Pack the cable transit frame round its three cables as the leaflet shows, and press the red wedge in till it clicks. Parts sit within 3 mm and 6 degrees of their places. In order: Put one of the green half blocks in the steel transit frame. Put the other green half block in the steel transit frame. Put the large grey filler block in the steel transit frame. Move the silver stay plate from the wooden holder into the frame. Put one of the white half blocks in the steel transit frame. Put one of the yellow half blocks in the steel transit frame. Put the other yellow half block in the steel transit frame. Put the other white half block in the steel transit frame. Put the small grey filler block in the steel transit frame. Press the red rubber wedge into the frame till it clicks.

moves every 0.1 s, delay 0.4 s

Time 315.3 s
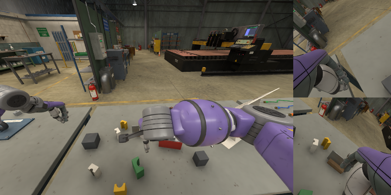C531 R490595313501600500472500596076t515501624i524592626m507592625r490540566e572555300 L390590342500600499505499400000t515456624i524447626m506449625r490459560e376554245 E495531

R501505498
hold
hold
hold
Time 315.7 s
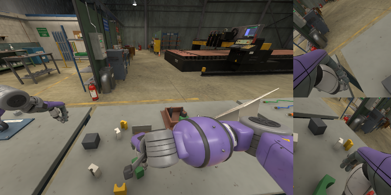C531 R488605306500600500452500587076t515501624i524592626m507592625r490540566e575562296 L390590342500600500505500400000t515456624i524447626m506449625r490459560e375554245 E495531

hold
hold
R500501501
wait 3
R495512497
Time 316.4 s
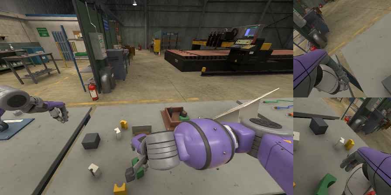C531 R488605306500600500452500588076t515501624i524592626m507592625r490540566e575562296 L390590342500600500505500400000t515456624i524447626m506449625r490459560e375554246 E495531

R491523494
R493523496
R497518498
R500512500
R500507500
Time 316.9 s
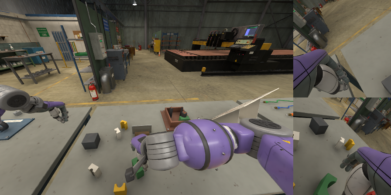C531 R487609305500600500452500588076t515501624i524592626m507592625r490540566e573565296 L390590342500600500505500400000t515456624i524447626m506449625r490459560e375554246 E495531

R500503500
hold
hold
Rt500505500i500496500m500495500
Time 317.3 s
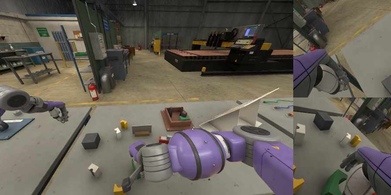C531 R485616304500600500452500588076t515501624i524592626m507592625r490540566e573569294 L390590342500600500505500400000t515456624i524447626m506449625r490459560e375554246 E495531

hold
Rt500505500i500496500m500495500
Rt500505500i500496500m500495500
Rt500505500i500496500m500495500
Rt500505500i500495500m500495500
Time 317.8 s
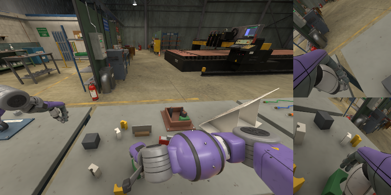C531 R485617304500600500452500588071t515504624i524590626m506590625r490540566e573569294 L390590342500600500505500400000t515456624i524447626m506449625r490459560e375554246 E495531

Rt500504500i500495500m500495500
Rt500499500i500495500m500499500
Rt500499500i500495500
Rt501513499i500495500m500494499r500500499
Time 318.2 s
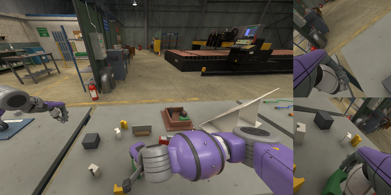C531 R485617304500600500452500588060t515509624i524585626m506584625r490540566e573569294 L390590342500600500505500400000t515456624i524447626m506449625r490459560e375554246 E495531

Rt502528496i499490499m500488498r500500497
Rt503538491i498484497m499483495
R500497500i498483497r500500497
R500490500t503536491i498480497m499480495r500500497
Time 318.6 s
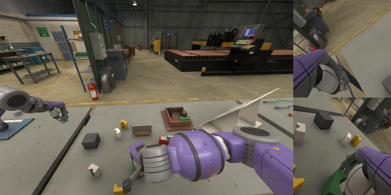C531 R485617304500600500452500588056t515510624i524581626m506582625r490540566e573569294 L390590342500600500505500400000t515456624i524447626m506449625r490459560e375554245 E495531

R499477505500505500500e494487508
R497463513500513500500r500500497e484482514
R501457520500520500500e482481514
R511460524500523500500t502537490m500482495r500501497e490481510
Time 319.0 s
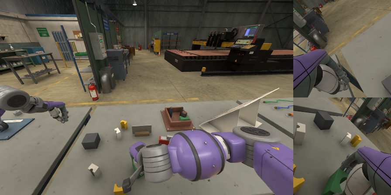C531 R486615304500600500452500588051t515514624i523580625m506580625r491540562e573568295 L390590342500600500505500400000t515456624i524447626m506449625r490459560e375554245 E495531

R525466525500524500500
R538477522500524499500e516481499
R544485521500524499500r499501499e524471497
R546491523500525500500e527470494
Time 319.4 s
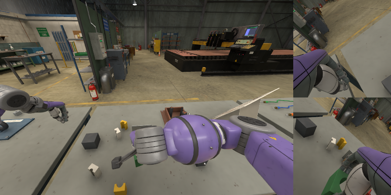C531 R487598312500600500477500597051t515513624i523580626m506580625r490540558e568560300 L390590342500600500505500400000t515456624i524447626m506449625r490459560e376554245 E495531

R544496525500525500500e523475493
R543498529500525499500r500501499e520484492
R542499531500524499500e515493492
R541500532500524500500e512498493
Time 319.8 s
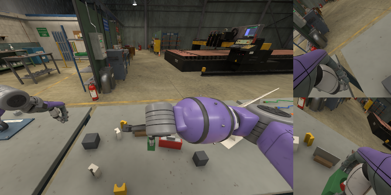C531 R505590322500600500514500599051t515513624i523580626m506580625r490542557e577549298 L390590342500600500505500400000t515456624i524447626m506449625r490459560e375554245 E495531

R542500533500525500500e509499495
R541499532500525499500e505499497
R541499533501525499500e502499499
R540500533501525500500e499499501
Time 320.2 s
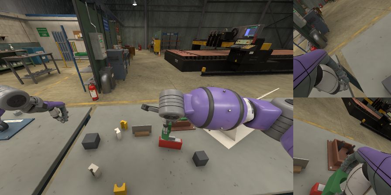C531 R524590336500600499550501586051t515513624i523580626m506580625r490543556e585545295 L390590342500600499505500400000t515456624i524447626m506449625r490459560e375554245 E495531

R541500534501525500500e495499503
R541499534501525499500e491498505
R541501533500525499500t501537490i499482496e487498508
R541501534500525499500
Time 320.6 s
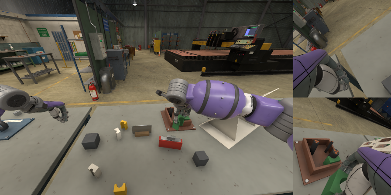C531 R542590350499600499579501561051t515513624i523580626m506580625r490543556e586544294 L390590341500600499505499400000t515456624i524447626m506449625r490459560e375554245 E495531

R536500530501522499500
R527499523501517499500
R518500515501512500500
R507500507
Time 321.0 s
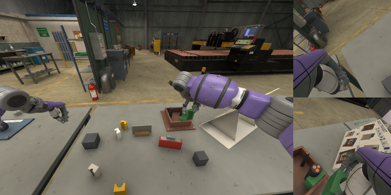C531 R561590365500600499596501527051t514513624i523579625m506580625r490543556e580544297 L390590342500600499505499400000t515456624i524447626m506449625r490459560e375554245 E495531

R501499502501501499500
hold
hold
hold
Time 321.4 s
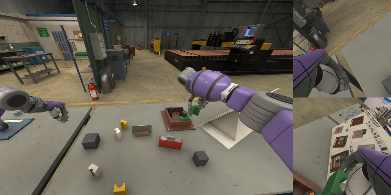C531 R569590372499600499600501509051t513513624i523579625m506580625r490543556e574543300 L390590342500600500505500400000t515456624i524447626m506449625r490459560e375554245 E495531

Rt504537490i499483497 B501501500
B507505500
B517513500
R498501502 B525520500
B528523500
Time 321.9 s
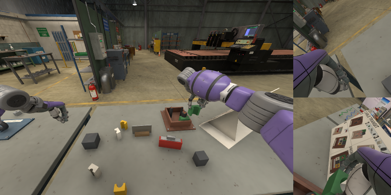C531 R569590372500600500600500508051t513513624i523579625m506580625r490543556e574543301 L390590342500600500505500400000t515456624i524447626m506449625r490459560e375554246 E495531

B523519500
B513511499
hold
hold
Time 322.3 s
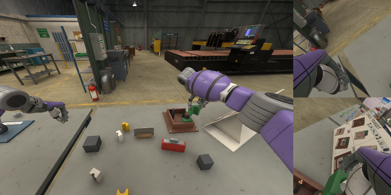C531 R569590372500600500600500509051t514513624i524579625m506580625r490543556e572543302 L390590341499600500505500400000t515456624i524447626m506449625r490459560e374554247 E495531

hold
hold
hold
Rt505537490
